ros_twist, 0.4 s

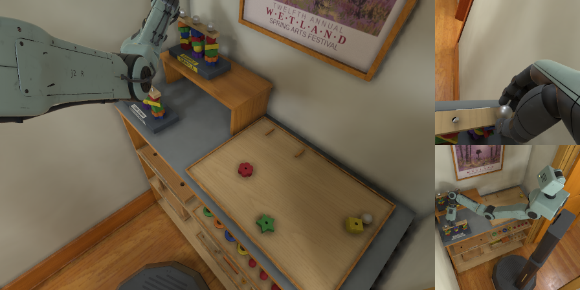R 640 276 179, -1 2 -100, -47 88 2, 22, tips 19 35 149, 31 76 150, 8 76 150, -13 48 80. Base. Camera 55 -283 678, 59 25 -76, 39 -92 0

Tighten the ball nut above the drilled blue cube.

twist: {linear: {x: -0.002, y: -0.001, z: 0.001}, angular: {x: -0.01, y: -0.01, z: -1.35}}
gripper: {position: 0.003}
thumb: {thumb_x: 0.003, thumb_y: 0.033, thumb_z: -0.011}
index: {index_x: -0.003, index_y: -0.020, index_z: -0.005}
middle: {middle_x: 0.000, middle_y: -0.018, middle_z: -0.008}
ring: {ring_x: 0.000, ring_y: 0.000, ring_z: -0.013}
cmd_vel: {linear: {x: 0.000, y: 0.000}, angular: {z: 0.000}}
